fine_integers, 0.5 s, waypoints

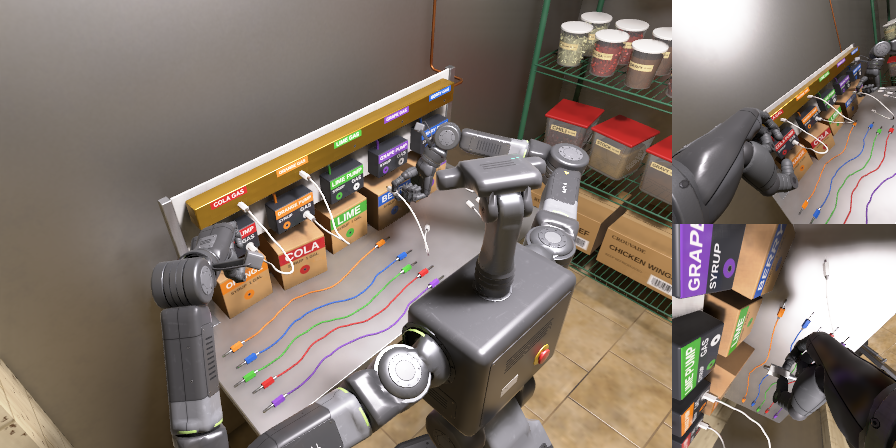R 488 -236 238, 24 92 -31, 2 -32 -95, 3, tips 17 33 107, 18 57 108, 6 45 63, -10 43 56, -22 42 51. L 339 309 459, 21 -43 -88, -78 47 -41, 18, tips 17 -24 106, 17 -70 108, 6 -44 74, -10 -40 66, -22 -40 59. Base. Camera -322 581 1103, 61 -46 -64, -64 -77 -6
48775,-23591,23784,-18854,1477,-2439,273,1749,3322,10652,1844,5707,10757,627,4483,6273,-971,4285,5579,-2188,4153,5089,33902,30862,45893,14217,-26779,7636,1783,1657,-2387,10598,1686,-6967,10794,617,-4373,7397,-987,-4017,6623,-2187,-3955,5912,0,0,0

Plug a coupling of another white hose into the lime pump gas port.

52091,-20569,21526,-16067,1698,-2156,0,1750,3830,10253,1940,5006,10506,629,4458,6285,-981,4308,5566,-2154,4154,5086,33973,30932,45843,14214,-26774,7629,1888,1649,-2378,10593,1687,-7004,10822,618,-4367,7359,-997,-3997,6582,-2171,-3956,5923,26,5,2
